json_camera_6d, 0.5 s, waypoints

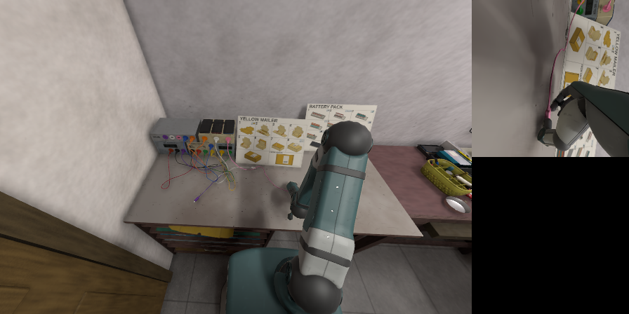R 343 180 856, 67 19 72, -42 -70 58, 9, tips 17 29 106, 18 63 107, 7 44 67. Base. Camera 757, 0 -68 -74
{"arm": {"position": [0.343, 0.180, 0.856], "rotation": [-0.613, 0.687, 0.390, -0.419, -0.701, 0.577], "gripper": 0.009, "thumb": [0.017, 0.029, 0.106], "index": [0.018, 0.063, 0.107], "middle": [0.007, 0.044, 0.067]}, "base": [0.000, 0.000, 0.000]}

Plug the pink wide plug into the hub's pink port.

{"arm": {"position": [0.344, 0.183, 0.859], "rotation": [-0.613, 0.687, 0.391, -0.418, -0.701, 0.577], "gripper": 0.002, "thumb": [0.018, 0.035, 0.106], "index": [0.018, 0.058, 0.108], "middle": [0.006, 0.044, 0.075]}, "base": [0.000, 0.000, 0.000]}
